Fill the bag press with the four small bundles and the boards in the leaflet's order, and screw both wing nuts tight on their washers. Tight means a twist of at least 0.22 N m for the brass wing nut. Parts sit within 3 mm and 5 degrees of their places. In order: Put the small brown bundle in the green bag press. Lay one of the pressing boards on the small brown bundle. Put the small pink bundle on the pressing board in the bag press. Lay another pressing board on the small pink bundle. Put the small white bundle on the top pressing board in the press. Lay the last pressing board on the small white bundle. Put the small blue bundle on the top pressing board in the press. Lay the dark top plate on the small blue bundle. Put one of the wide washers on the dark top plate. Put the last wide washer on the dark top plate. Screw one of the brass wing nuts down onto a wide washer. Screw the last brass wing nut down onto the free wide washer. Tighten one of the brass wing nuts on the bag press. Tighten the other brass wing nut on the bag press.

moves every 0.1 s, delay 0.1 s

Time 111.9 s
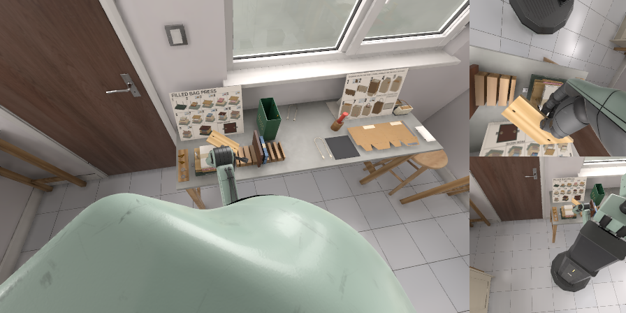C560 R482686365504538592459585467001t519545649i530565650m507565650r487552568e507665245 E534560

R482509486517486488500
R483511488517487488500
R483515490517487488500
R484517493516487488500
R488517495513489490500
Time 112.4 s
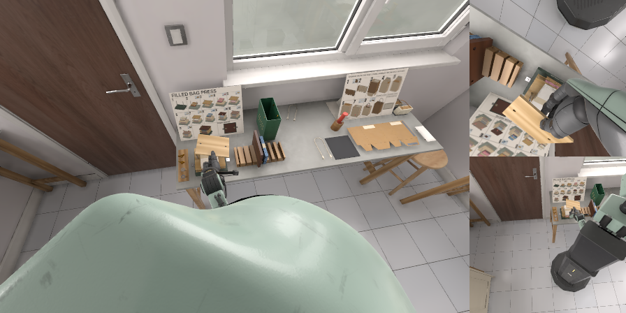C560 R471691358485508599487599490001t519545649i530565650m507565650r487552568e514664227 E534560

R491516497509492493500
R495512498505495496500
R499507499
hold
hold
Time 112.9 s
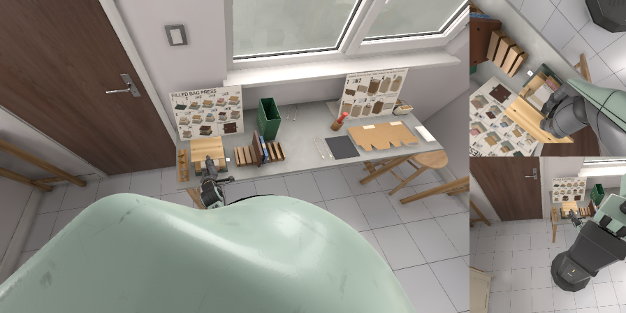C560 R466697356473496596499600504001t520545649i530565650m507564649r487552568e517663223 E534560

hold
R500503501
R500505501501501499500
R500506500502501499500
R500506500502500499500t501518493
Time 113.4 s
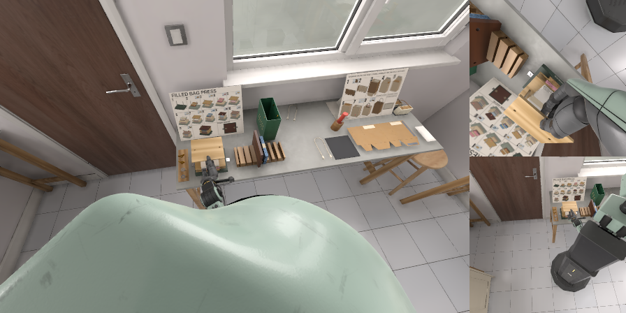C560 R466698357473495596500600505001t520545649i530565650m507564649r487552568e517663223 E534560

R500505500502500499500
R500505500
R500505501501501500500
R501505501
R500505500
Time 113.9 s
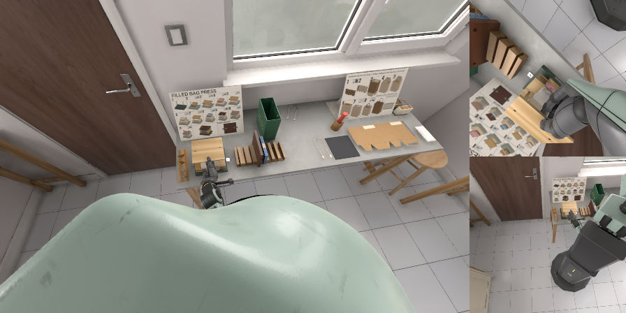C560 R467701357474493596501600507001t519545648i530565650m507564649r487552568e517663224 E534560

R500504499
hold
hold
R500500500
hold
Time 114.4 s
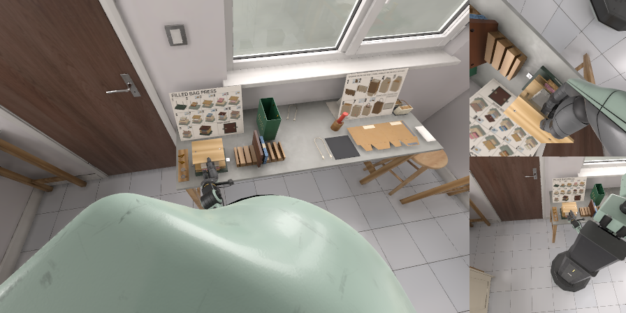C560 R467703357474493596501600507001t519545648i530565650m507564649r487552568e517663224 E534560

hold
R501499501493500498500t500514496i499494498m500493497
R500498500486500496500t500505499i500498499m500497499
R499497500490499498500t500499500i500501500m500501500
hold
R500500499499500500500t500500499i500501500m500501500
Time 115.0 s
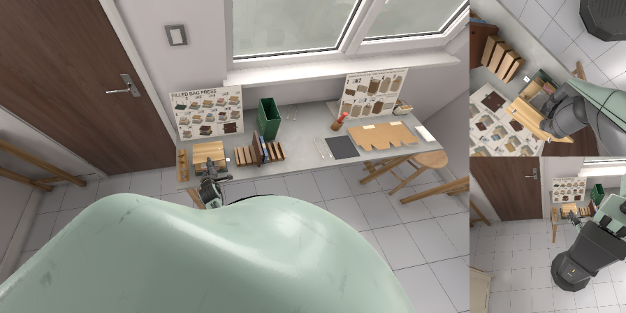C560 R467703357473507596504600494003t519543649i531566650m508565650r487552568e515664226 E534560

R501500497i500501500m500501500
R501501496t500498500i500503500m500503500
R501502495t500495500i500506500m500506500r500498503
R501504495t500496500r500497507
R501507495t500499500i500502500r500497508
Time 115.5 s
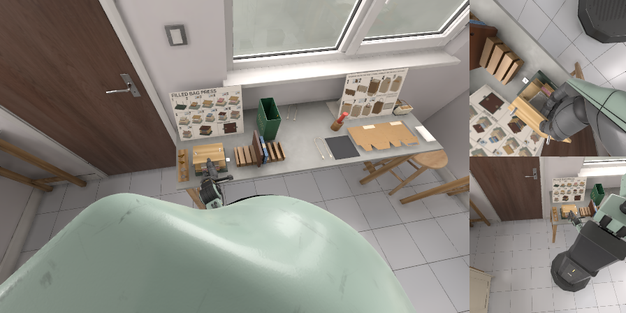C560 R467703355473508596504600493010t519541649i531570650m508569650r487552568e516664225 E534560

R501509494r500499507
R501510493r500499505
R502509490
R502505487r500500502
R502499486
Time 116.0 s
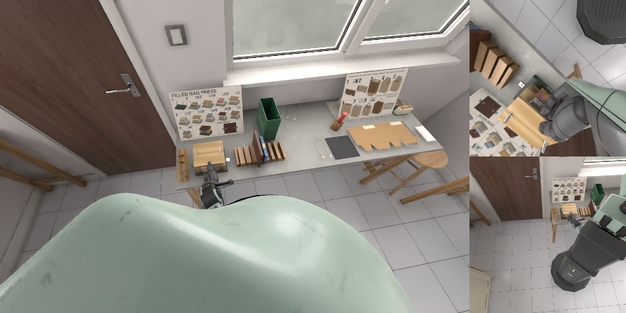C560 R468708351473507596504600493014t519539649i531573650m508572650r487548579e518663223 E534560

R502496487
R502495489
R501496492
R501498495
hold
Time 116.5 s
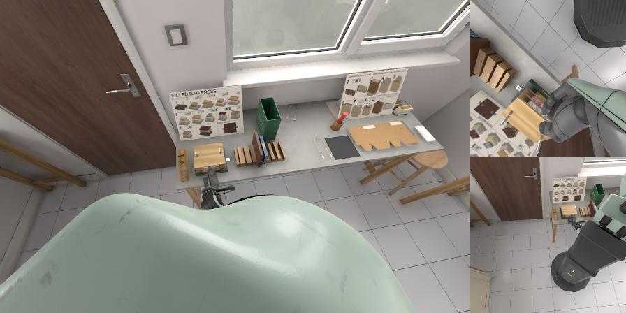C560 R469707345473508596505600493014t519539649i531573650m508573650r487549580e522662218 E534560

hold
hold
R502485495
R503471490499502501500
R505470490496510507500
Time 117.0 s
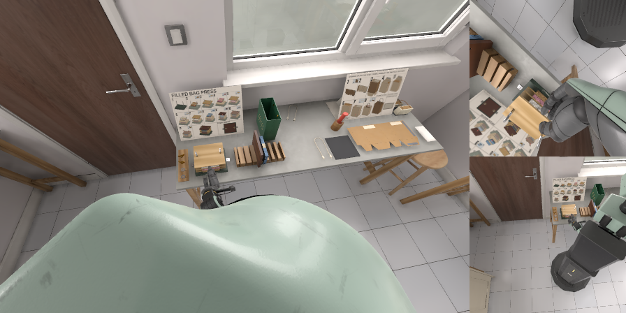C560 R469702343474508596504600493014t519540649i531573650m508573650r487549580e523661216 E534560

R505474495493517514500
R506476500491520517500
R509478503491522517500
R512480505492522517500
R514482507492522517500
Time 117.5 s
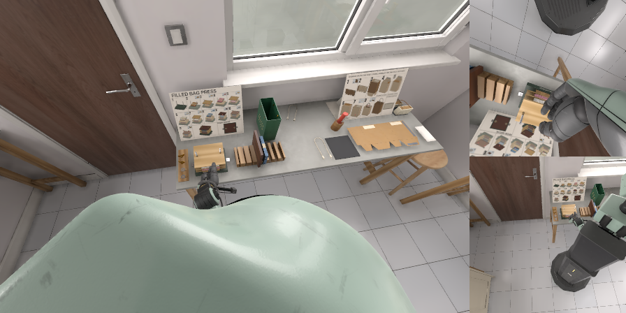C560 R475689341503519598474595483014t519540649i531573650m508573650r487549580e522662219 E534560

R516484509492522517500
R517487512492522517500
R517489514492522517500
R517489514492521516500
R518489514492521516500
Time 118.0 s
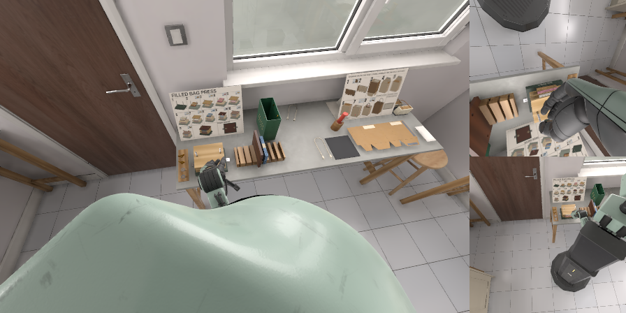C560 R485682347532540586438577487014t519540649i531573650m508573650r487549580e513664229 E534560

R519490515493522516500
R520491515493522516500
R520491515493522517500
R521492516493522517500
R522494516493522516500
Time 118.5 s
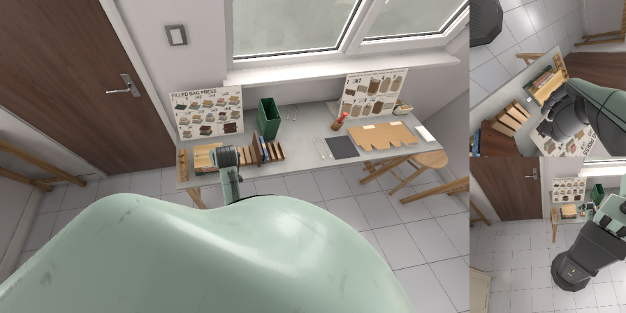C560 R498678355547566558414550512014t519540649i531573650m508573650r487549580e507665249 E534560

R522496515493522516500
R522497516493522516500
R523499516493521516500
R523501516493521517500
R524503516493521517500
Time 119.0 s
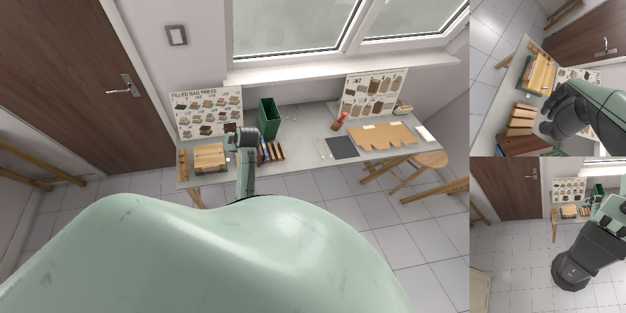C560 R509678361542585532413528540014t519540649i531573650m508573650r487549580e508663261 E534560

R524504515494521517500
R524507515494521516500
R524508515493521516500
R524509515493521517500
R524511514494521517500
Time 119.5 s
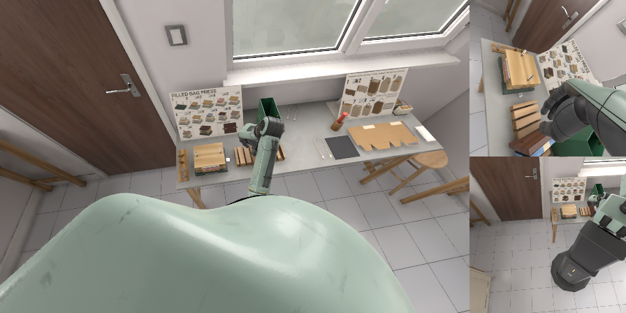C560 R521682369519598505429510570014t519540649i531573650m508573650r487549580e515660273 E534560

R525511514494521517500
R526511514494521517500
R526512514494520518500
R526512514493520518500
R526512513493520518500
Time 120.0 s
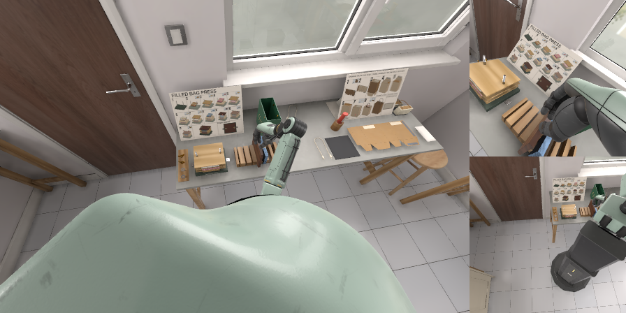C560 R533688377483598491461502592014t519540649i531573650m508573650r487549580e525656280 E534560

R525513513494519517500
R521511510495515514500
R516507507496511510500
R508504504498506505500
hold
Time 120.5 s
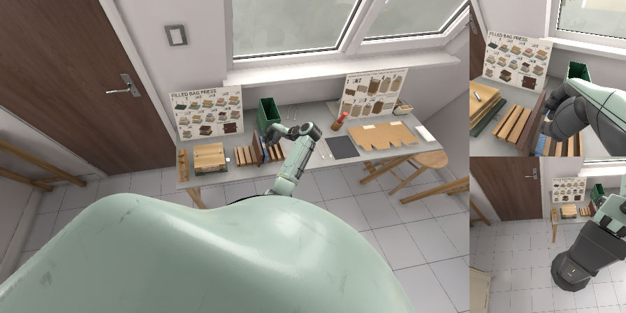C560 R543693382454588489487506599014t519540649i531573650m508573650r487549580e534651285 E534560

hold
R499500499501500499500
hold
hold
Ri500501500
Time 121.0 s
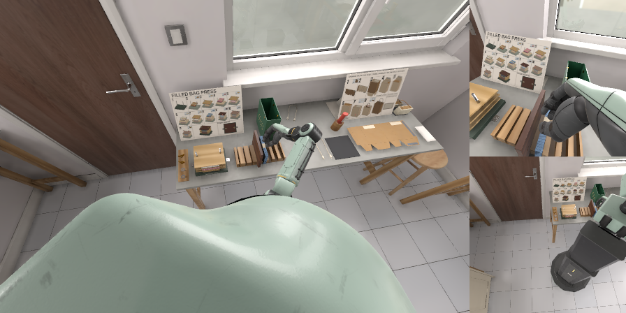C560 R543693382454588490488505599014t519540649i531573650m508573650r487549580e534652285 E534560

Rt500490502i501514501m501506501r500500501
Rt499465502i501542498m501529501r499501515
Rt499440493i501562488m499558492r497530547
Rt498434480i498560479m497567481r496582549
Rt499454478i495536481m497551477r498601523
Rt501476482i496517489r500573495
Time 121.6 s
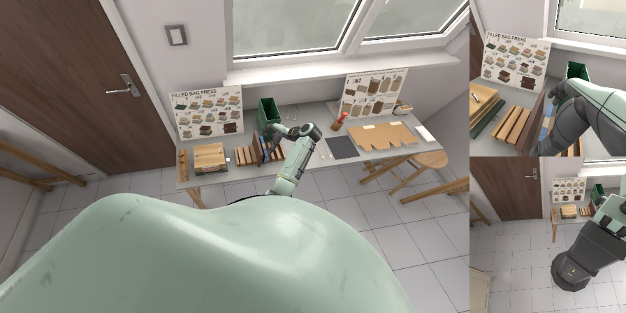C560 R543693382455588490488505599115t518481644i531635640m507629644r484580629e534652285 E534560

Rt502491491i498509493m499510492r502526491
Rr501510494
R500501500t501501500i500499502m500498502r500501501
R500506503t500506504i500493507m500494506r500497504
R499513506t500508509i500490510m500491509r500491508
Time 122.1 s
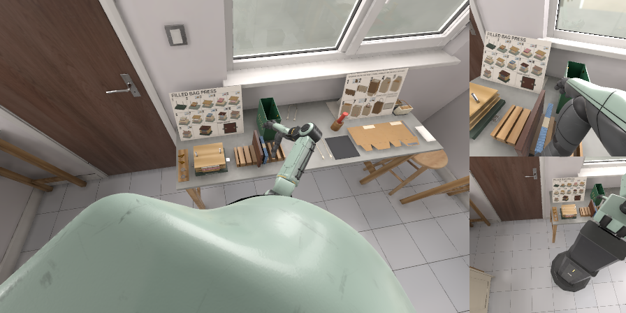C560 R543693382455589490488505599115t520457626i527654627m505655627r484654625e534652285 E534560

R498519507t500511509i500494505m500490509r500495505
R498523508499501500500t500504505i500493505m500495505r500495504
R499523507t500503502m500495503r500496504
R500521505
R500520503t500502500
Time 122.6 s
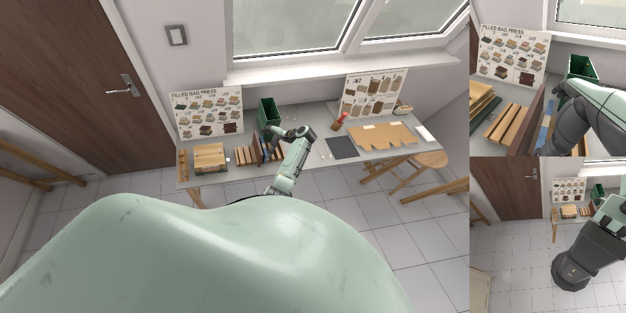C560 R542704386454588489488507599115t520467637i527642638m505644638r484644633e535650288 E534560

R500519502t500502501
R500516501t500499500i500499501
R500511500t500504502i500496502m500498501
R500505500t500501500i500499500m500501500
R500501500i500501499m500501500
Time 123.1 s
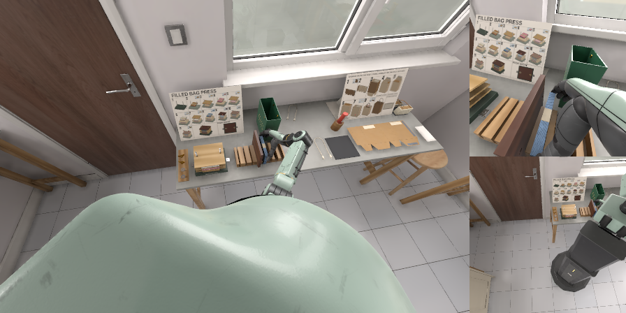C560 R542713387454588489488506599115t519470638i527640639m505641639r484643635e535649290 E534560

Rm500501500
hold
Rt500501501i500500501m500498502r500497502
Rt500505503i500497503m500495504r500493504
Rt500508505i500493505m500492505r500494504
Rt500510506i500494504m500494504r500495504
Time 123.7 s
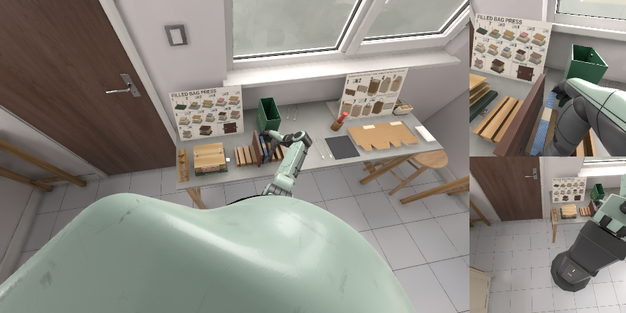C560 R542713387454588489488506599115t519473639i527639640m505639642r484638638e535649290 E534560

Rt500503502i500499500m500495503r500495503
Rt500498498i500497501m499500500r500494503
Rt500503500i499493503m500499500
Rt500509502i499491504m500498500
Rt501514504i499491503m500497500
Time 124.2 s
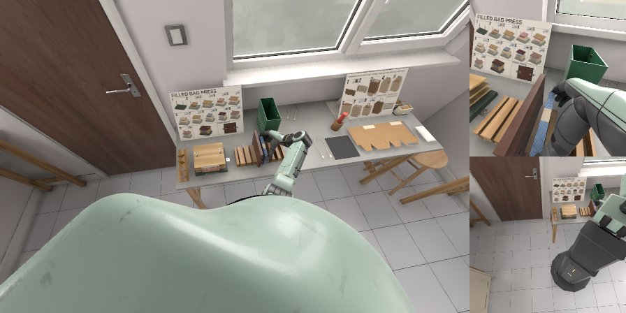C560 R542713387454588489488506599115t519475641i528637642m505633645r484630643e535649290 E534560

Rt501511503i499491503
Rt500509503i499488505m500497501r499499501
hold
Rt499507502
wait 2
R500499501
R500497501
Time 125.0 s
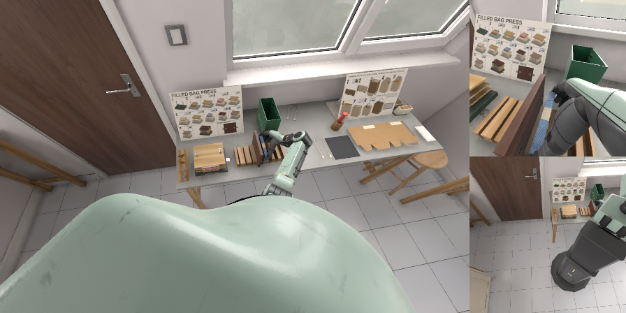C560 R542713387454588489488506599115t520481643i528639641m505629646r483629644e535649290 E534560

R500494500
R500491499
R500483499
R500474500
R500464500t499505501
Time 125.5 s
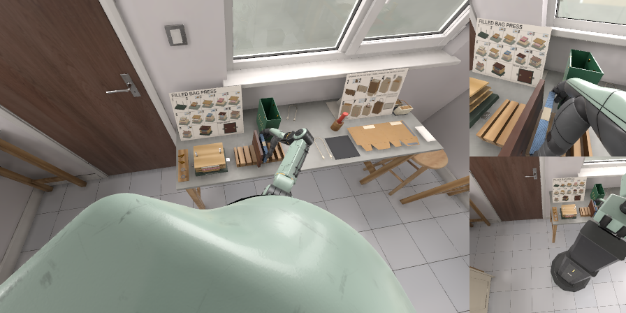C560 R542707387455588489489506599115t519481643i528639641m505629646r483629644e535649289 E534560

R499457500
R495453500500500498500
R489453499501500496500
R479459497501499491500
R471467495501499487500
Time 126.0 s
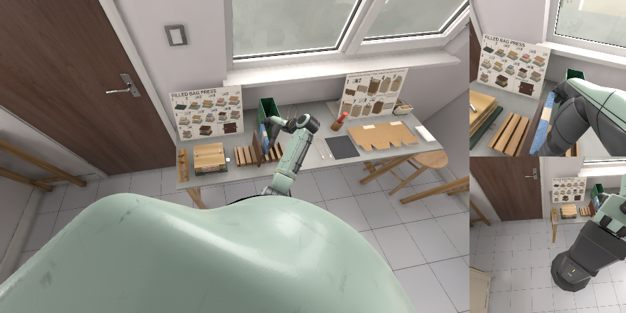C560 R539683387460591491490505599115t519481643i528638642m505629646r483629644e532650288 E534560

R464473494502499484500
R457476494503499480500
R453482493503499478500
R453489493503499479500
R456495493503499479500
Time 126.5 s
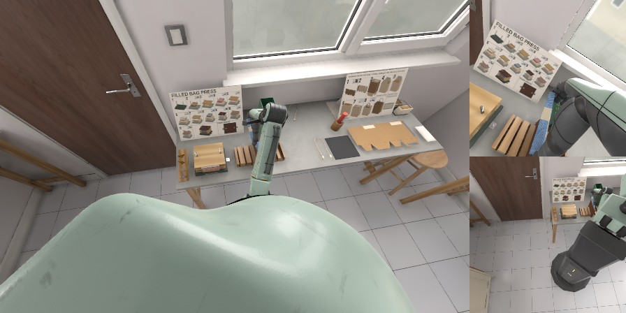C560 R519671383495600496491503600115t519481643i528638642m505629646r483629644e518656283 E534560

R458500493503499479500
R458505493503500480500
R458509493503500481500i500485506
R458513493503499480500
R458516493504499480500
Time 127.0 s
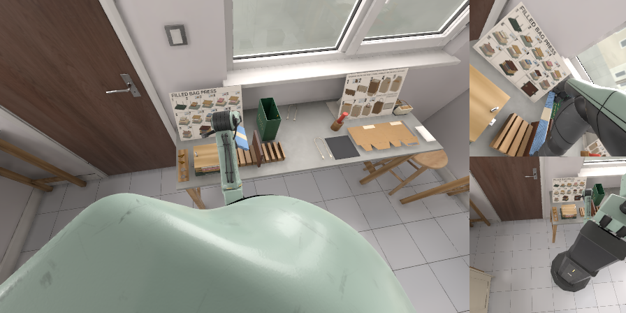C560 R495673379537593503491500600115t519480643i529638642m505629646r483629644e500659274 E534560

R458518493503499480500
R457519493503500479500
R455519493504500478500
R456519492503499478500
R460518493503499480500
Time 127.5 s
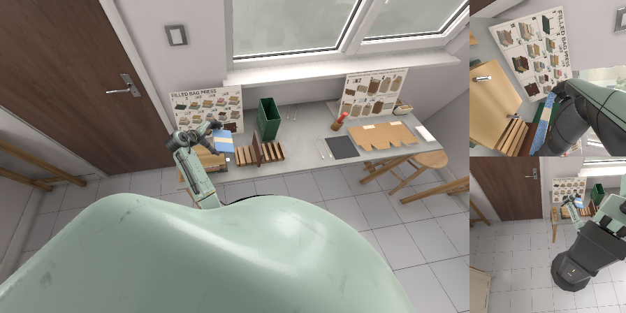C560 R473683375571570509490497599115t519480643i529638642m505629646r483629644e487658271 E534560

R463517494503499482500t500505501i498485505
R467517494502499484500
R470518495502499487500
R478516496501500492500
R488511498500500497500
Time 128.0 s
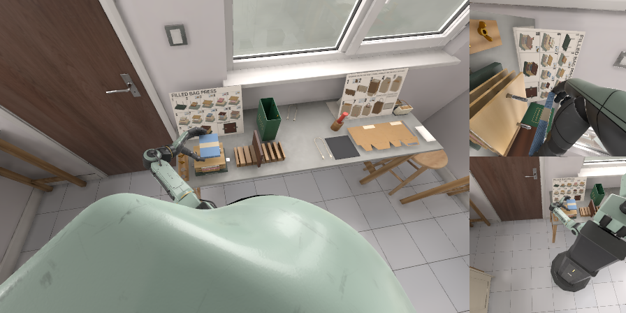C560 R457690372587548513488495599115t520480642i528636642m505629646r483629644e475654274 E534560

R495506499
hold
hold
hold
hold
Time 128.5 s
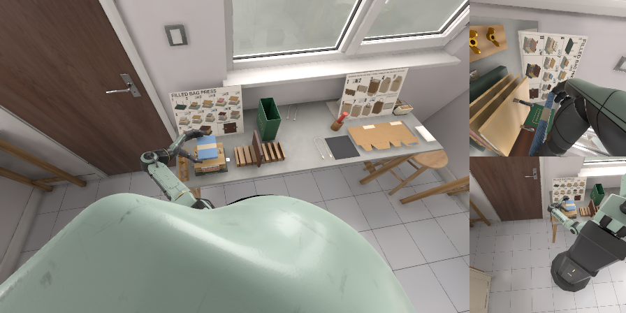C560 R455693372587547513488495599115t520480642i528636642m505629646r483629644e472652276 E534560

R500509501501500500500
R500519501
R500527500
R499532500
R500526500
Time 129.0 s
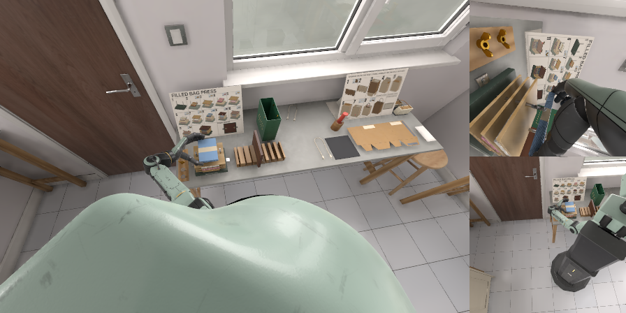C560 R455702372588546513488494599115t520480642i528636642m505629646r483629644e470651277 E534560

R500516500
R500509500
R500505500
R500502500
hold
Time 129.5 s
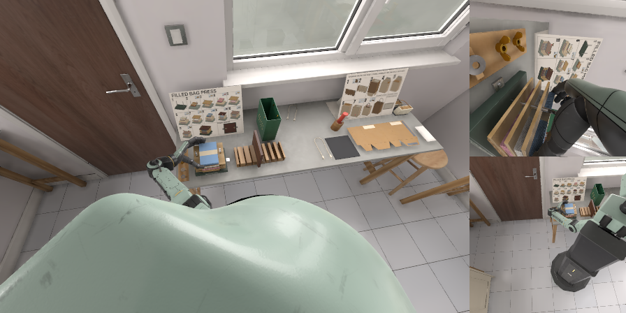C560 R454709372588547513488494599115t520479642i528636642m505629646r483629644e468649279 E534560

hold
R500500500501500500500
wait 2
Rt499504501i499488505m500501500
Rt500502500i499490504
Rt500501500i499491504m500502500
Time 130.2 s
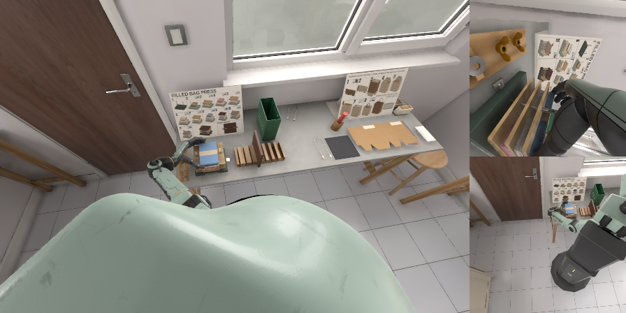C560 R454709372587547513488494599115t519479642i528636642m505629646r483629644e468649279 E534560

Rt500500499i499493503m500502499
Ri499494502m500502499
Rt499500500i499495502
Rt499500500i500496502m500501500
Rm500501500
